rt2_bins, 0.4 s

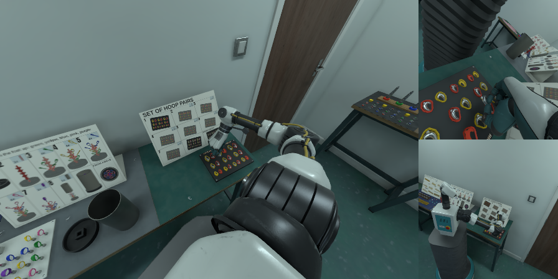R 316 -445 46, 0 0 -100, 2 100 0, 0, tips 18 37 106, 19 53 107, 6 43 68, -10 41 60, -21 40 55. Base. Head -48 47. Camera 47 -66 664, 45 -51 -74, -75 -66 0

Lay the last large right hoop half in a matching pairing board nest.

0 138 85 120 129 127 119 255 128 130 127 128 128 128 128 129 128 128 128 128 128 128 128 128 128 128 128 128
